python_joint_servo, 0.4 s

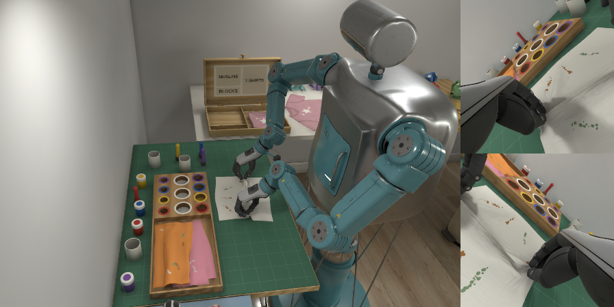R joints 43 63 -96 125 -7 -63 99, 338 -258 782, 3 0 -100, 100 -5 3, 1, tips 15 41 123, 21 56 124, 4 57 124. L joints 35 5 -81 94 -7 -87 79, 365 -59 781, 1 0 -100, -100 5 -1, 0, tips 15 -43 122, 21 -54 124, 4 -56 124. Torso joints 344. Base. Camera 598 814 1696, -15 -80 -59, -99 15 4
right.servo_j([0.758, 1.107, -1.677, 2.176, -0.121, -1.107, 1.721])
right.gripper.move(0.001)
right.move_thumb(0.015, 0.041, 0.123)
right.move_index(0.021, 0.056, 0.124)
right.move_middle(0.004, 0.057, 0.124)
left.servo_j([0.604, 0.079, -1.411, 1.642, -0.129, -1.511, 1.371])
left.gripper.move(0.000)
left.move_thumb(0.015, -0.043, 0.122)
left.move_index(0.021, -0.054, 0.124)
left.move_middle(0.004, -0.056, 0.124)
torso.move(0.344)
base.move(0.000, 0.000, 0.000)

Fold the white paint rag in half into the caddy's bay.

right.servo_j([0.777, 1.136, -1.663, 2.230, -0.087, -1.129, 1.694])
right.gripper.move(0.000)
right.move_thumb(0.016, 0.044, 0.122)
right.move_index(0.020, 0.052, 0.123)
right.move_middle(0.004, 0.056, 0.124)
left.servo_j([0.614, 0.079, -1.394, 1.690, -0.116, -1.558, 1.349])
left.move_thumb(0.015, -0.044, 0.121)
left.move_index(0.021, -0.053, 0.123)
left.move_middle(0.004, -0.055, 0.124)
